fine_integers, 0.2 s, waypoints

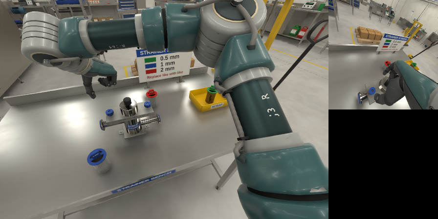R 573 58 252, 16 13 -98, 72 -70 2, 40, tips 14 9 124, 15 84 125, 6 44 74, -10 40 64, -21 38 58. Base. Camera 133 -27 515, 70 -23 -68, -31 -95 0
57273,5802,25207,-28212,-11948,-3087,3952,1449,917,12420,1502,8386,12519,630,4352,7372,-988,4008,6378,-2102,3809,5799,0,0,0

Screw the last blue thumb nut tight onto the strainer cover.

55437,4764,28943,-27787,-11045,-5241,3982,1417,900,12376,1497,8393,12516,632,4318,7346,-988,4008,6578,-2112,3829,5911,-2,-7,0
